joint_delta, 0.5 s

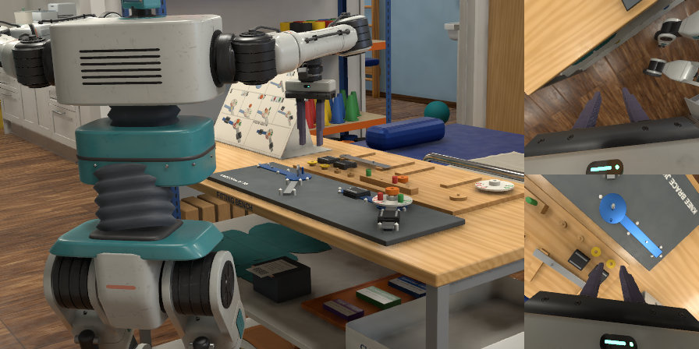R joints 95 36 -104 69 -82 81 44, 573 -265 83, 0 1 -100, 21 98 1, 38. L joints 97 50 -88 104 96 -96 -15, 455 237 162, 0 0 -100, -93 -36 0, 50. Torso joints 339. Base. Camera -1529 -617 522, 94 22 -24, 22 -98 -4

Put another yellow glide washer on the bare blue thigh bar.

R489495497488493487519500
